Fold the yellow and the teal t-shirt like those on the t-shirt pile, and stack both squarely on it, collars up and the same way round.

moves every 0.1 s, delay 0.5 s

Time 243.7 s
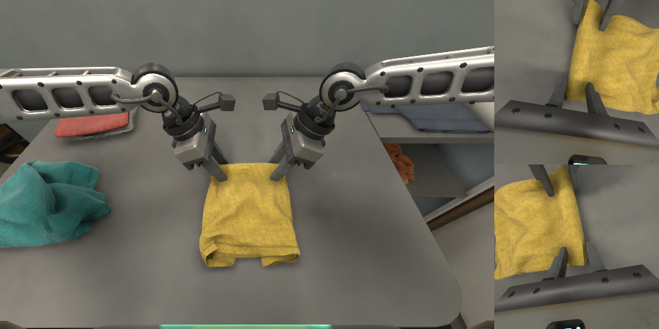C553 R515594316459591492499509600030e600522293 L488594315541591493501492400030e400533291 E500553

R500502497500500500494 L500502497499500500495
L500503497
R500502498500500499494 L500503497500500501494
R500502497 L500502497
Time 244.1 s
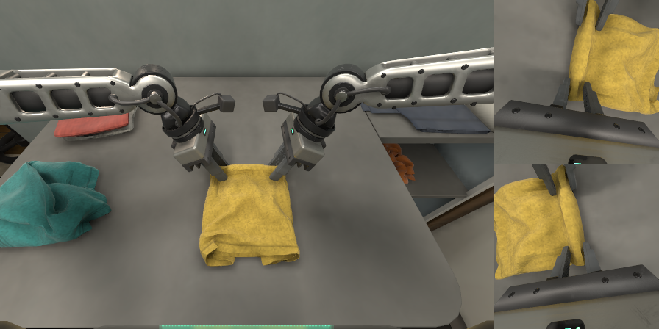C553 R515594315459591492499509600021e601522293 L488594315541591493501492400020e400533290 E500553

R500502497500500500496 L500503497499500500495
L500503497499500500500
R501502498 L500503497500500501495
R501502497 L500503497500500501495
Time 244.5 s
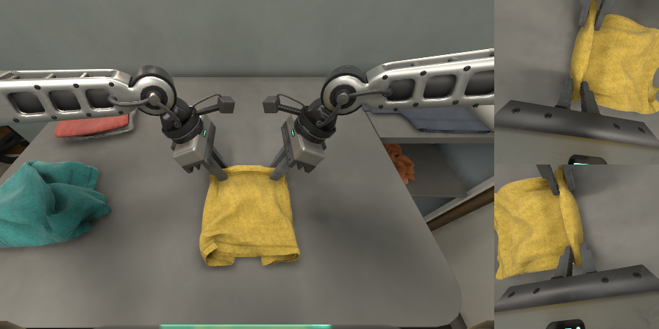C553 R515594314459591492499508600011e601522293 L488594314541591493501492400013e399533290 E500553

L499503497
R500502499
R500502499
hold
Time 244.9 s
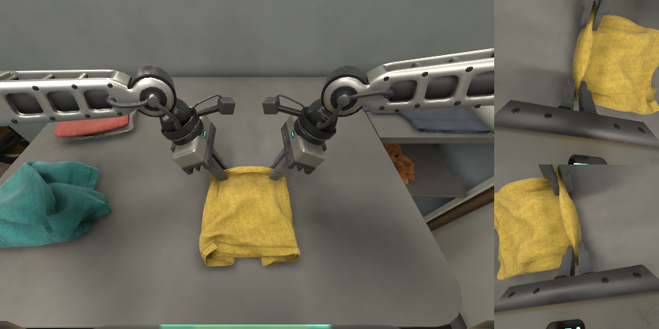C553 R515594313459591492499508600008e601522293 L488594313541591493501492400008e399533290 E500553

hold
hold
hold
hold
R500497499 L499499498
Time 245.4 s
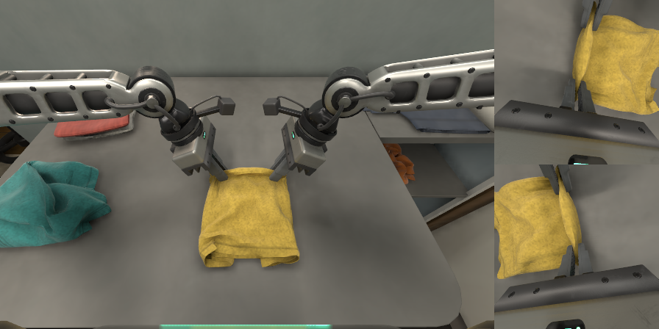C553 R515594313459591492499508600008e601522292 L488594312541591493501492400008e399533290 E500553

R501491498 L499493497
R501484497499500500500 L499486496499500500500
R500478497 L500479497499500500500
R500474497 L500474497
R501472497 L500472496
R500471497 L500471496
R500471496501500499500 L500472497501500500500
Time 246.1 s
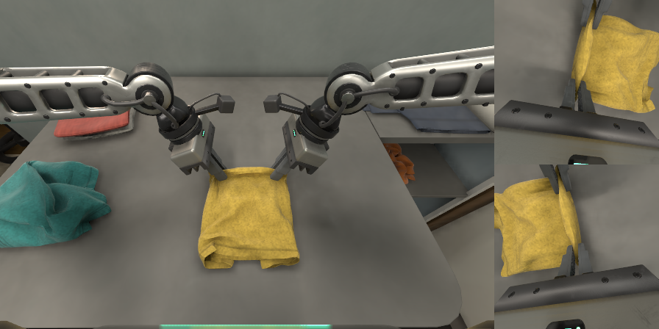C553 R515590312459591492499509600008e602520291 L488591311541591493501491400007e398532289 E500553

R500472496502500499500e502482494 L500472497502500500500
R500472497502500500500 L500472497502500500500
R500472497502500500500 L500472497502500500500
R500471497502499500500 L500472497502500500500e501483498
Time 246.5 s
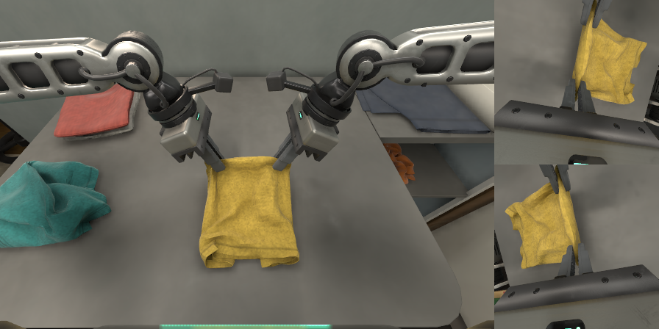C553 R515578310459591492499509600008e604515289 L488579310541591493501491400007e398527289 E500553

R500471497502499500500 L500471497
R500472498502500500500 L500471497502500500500
R500472499 L500472498
R500471499502500500500 L500472498502501500500
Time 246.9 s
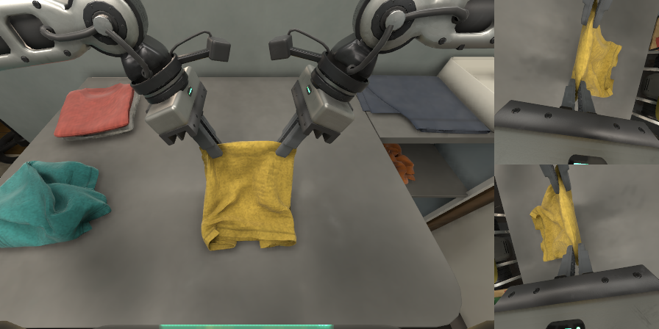C553 R515567309460591494499506600008e604510287 L488568309541591495501494400007e397522288 E500553

R500472499 L500471500
R500472500501500500500 L500471500501500500500
R500471502e497487496 L500472502
R500471503e496487497 L500472503
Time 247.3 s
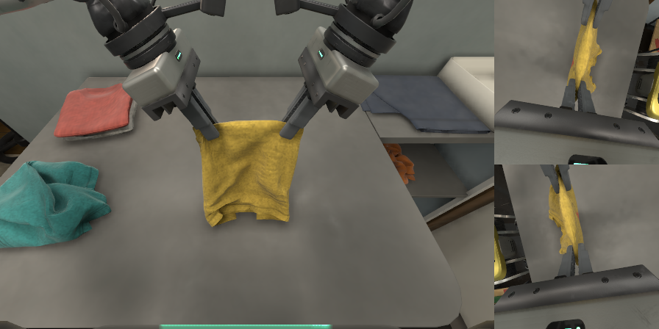C553 R515555308460592497499503600008e605505285 L488555307541591498501497400007e397516287 E500553

R499472505e495489499 L500472505
R500473507e494490500 L500473507
R500475507 L500475508
R500478507 L500478507
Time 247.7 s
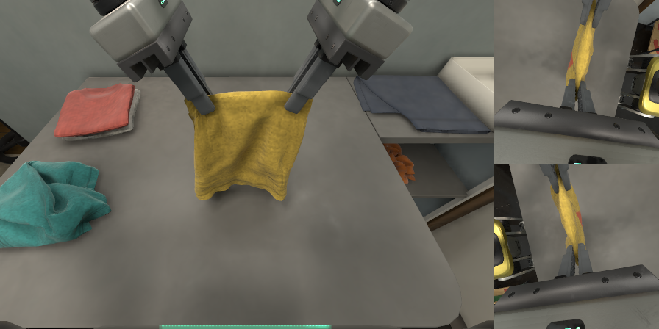C553 R515540308460592499499501600008e604499283 L488541307541591499501499400007e399509287 E500553

R500483506 L500482506
R500487505 L500487504
R500493502 L500493502
hold
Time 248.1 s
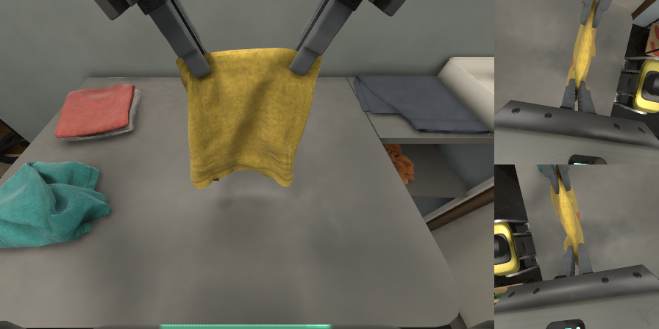C553 R515529310460592499499501600008e602495282 L488529310541591499501499400007e402504287 E500553

R500500500
hold
hold
hold
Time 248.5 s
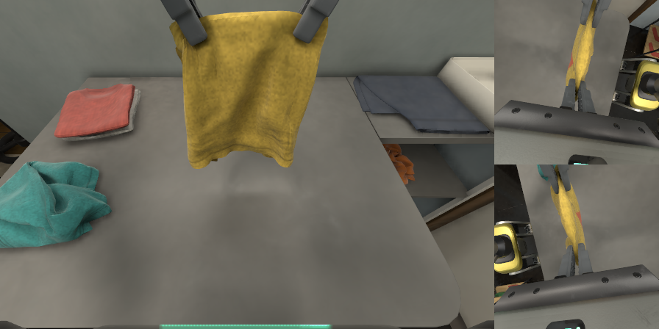C553 R515523312460592499499501600008e600493283 L488523312541591499501499400007e404502288 E500553

hold
hold
hold
hold
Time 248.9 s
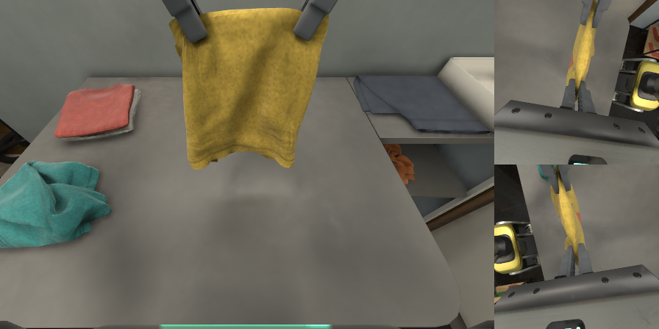C553 R515523312460592499499501600008e600493283 L488523312541591499501499400007e404502288 E500553

hold
hold
hold
hold
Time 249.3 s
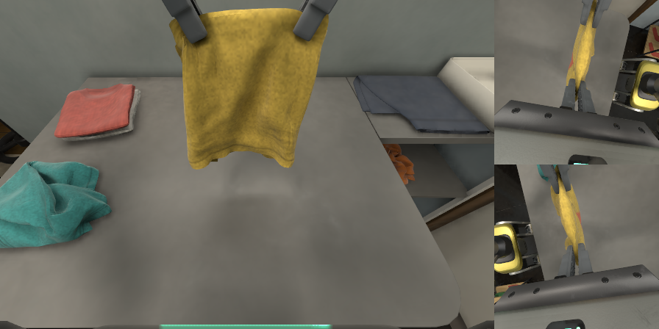C553 R515523312460592499499501600008e600493283 L488523312541591499501499400007e404502288 E500553

hold
B495500500
B485500500
B472500500
B461500500
B451500500
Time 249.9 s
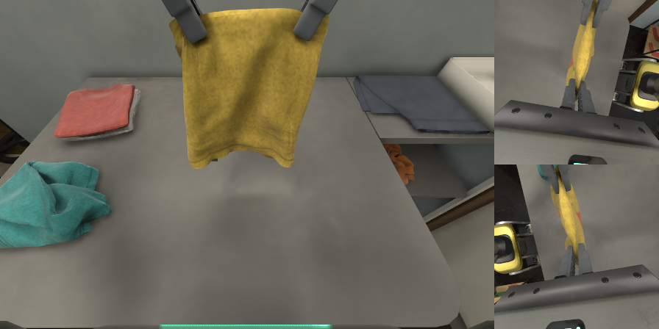C553 R515523312460592499499501600008e600493283 L488523312541591499501499400007e404502288 E500553

B444500500
B439500500
B437500500
B437500500
